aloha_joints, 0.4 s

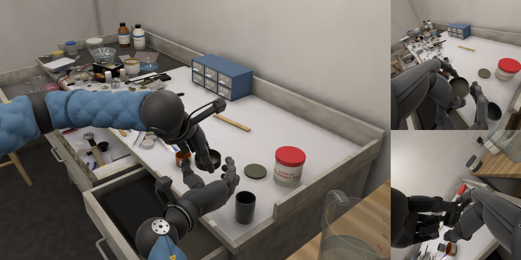R joints 53 -14 -73 74 -40 -58 172, 580 245 116, 54 84 0, 84 -53 -13, 74, tips 17 2 124, 28 94 125, 6 90 124, -17 91 121. L joints 82 47 -69 117 41 -108 130, 582 252 132, 36 -22 -91, -42 -91 5, 34, tips 16 -12 124, 27 -80 125, 6 -45 64, -14 -43 57. Torso joints 281. Camera 207 -216 567, 51 68 -52, 80 -60 -1
[1.429, 0.814, -1.198, 2.048, 0.723, -1.882, 2.274, 0.36, 0.016, -0.012, 0.124, 0.027, -0.080, 0.125, 0.006, -0.045, 0.064, -0.014, -0.043, 0.057, 0.918, -0.246, -1.279, 1.297, -0.703, -1.004, 3.000, 0.77, 0.017, 0.002, 0.124, 0.028, 0.094, 0.125, 0.006, 0.090, 0.124, -0.017, 0.091, 0.121, 0.281]

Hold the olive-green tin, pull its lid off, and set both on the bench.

[1.428, 0.831, -1.196, 2.025, 0.720, -1.852, 2.248, 0.20, 0.019, -0.028, 0.123, 0.026, -0.064, 0.122, 0.006, -0.045, 0.064, -0.013, -0.043, 0.056, 0.891, -0.079, -1.336, 1.574, -0.660, -1.120, 2.966, 0.75, 0.017, 0.002, 0.124, 0.028, 0.091, 0.125, 0.006, 0.090, 0.124, -0.016, 0.091, 0.121, 0.281]
